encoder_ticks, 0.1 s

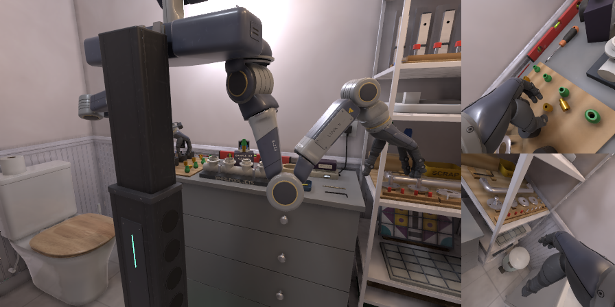R joints 103 29 -30 118 22 -105 1, 210 -565 188, 0 1 -100, 50 -87 -1, 96, tips 15 -12 123, 21 106 124, 4 106 125, -13 107 122, -28 104 102. L joints 90 74 -108 107 59 -43 17, 440 341 84, 0 0 -100, -99 17 0, 35, tips 15 -22 124, 23 -72 125, 6 -71 125, -10 -40 66, -22 -39 60. Torso joints 681. Base. Camera -524 -485 388, 85 47 -24, 48 -88 -1
3220,2375,1708,3395,2295,854,2062,96,15,-12,123,21,106,124,4,106,125,-13,107,122,-28,104,102,3069,2895,823,3263,2721,1564,2247,35,15,-22,124,23,-72,125,6,-71,125,-10,-40,66,-22,-39,60,681,0,0,2048

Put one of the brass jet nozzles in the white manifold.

3221,2376,1710,3395,2298,852,2062,96,15,-12,123,21,106,124,4,106,125,-13,107,122,-28,104,102,3046,2891,824,3233,2729,1578,2232,35,15,-22,124,23,-72,125,6,-71,125,-10,-40,65,-21,-39,59,680,0,0,2048
